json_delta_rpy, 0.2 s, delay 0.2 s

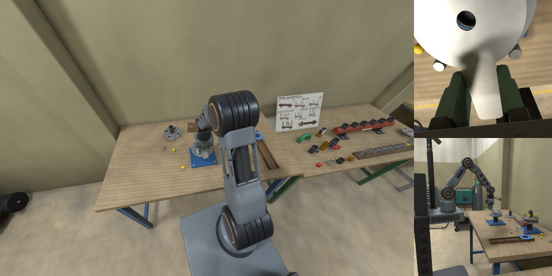R 475 -20 980, 0 1 -100, -19 -98 0, 32. Base. Head -21 48. Camera 14 138 1610, 63 -24 -74, -36 -93 0

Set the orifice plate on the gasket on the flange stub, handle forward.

{"arm": {"position": {"x": -0.1, "y": 0.6, "z": -5.1}, "grip": 0.00}}
